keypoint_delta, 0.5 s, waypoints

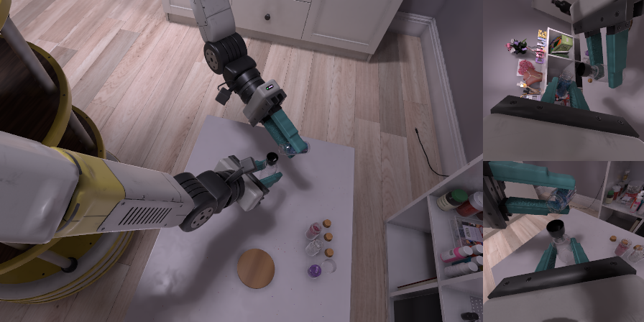R 102 575 327, 63 55 55, 66 0 -75, 34. L 145 491 337, 60 33 -73, -22 94 25, 27. Camera 698, 5 85 52, 100 -6 0

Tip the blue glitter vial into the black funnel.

R500500500503500497497500503 L488504496518472498489483490
